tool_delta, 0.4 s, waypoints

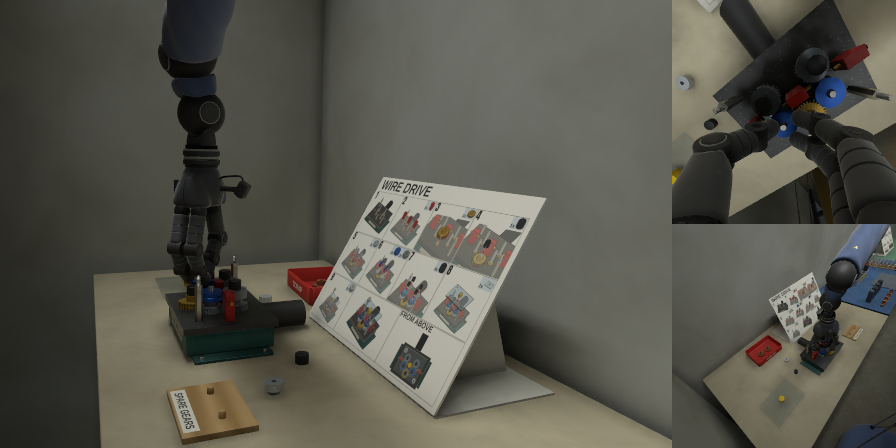R -223 218 932, 0 100 0, -28 0 -96, 13, tips 0 -17 176, 15 18 178, -15 18 178. Camera 323, 0 14 99, 100 -3 0

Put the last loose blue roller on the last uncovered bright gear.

R501500493500500500503t500497501i500501500m500501500
